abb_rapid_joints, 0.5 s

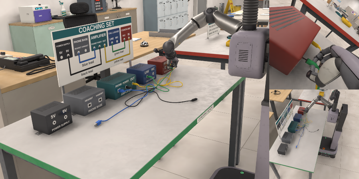R joints 118 17 40 90 92 81 -17, 548 -155 32, 26 -3 -97, -9 -100 0, 0, tips 14 30 89, 16 47 90, 4 34 54, -8 34 52. Torso joints 677. Base. Camera -310 1413 546, 55 -76 -34, -82 -57 -6
MoveAbsJ [118.0,17.2,40.1,90.4,91.6,81.3,-17.4], vmax, fine, tool0;
g_MoveTo 0.0;
Set_thumb [13.8,30.3,89.0];
Set_index [15.9,47.1,90.4];
Set_middle [4.5,34.0,53.8];
Set_ring [-8.3,33.6,51.5];
Set_torso [677.3];
Set_base [0.0,0.0,0.0];

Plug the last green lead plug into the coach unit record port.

MoveAbsJ [117.1,16.6,40.2,88.1,92.1,81.5,-18.3], vmax, fine, tool0;
Set_thumb [18.9,55.7,68.7];
Set_index [22.1,21.4,66.9];
Set_middle [4.2,33.3,53.2];
Set_ring [-8.3,33.6,51.4];
Set_base [-0.1,0.0,0.0];
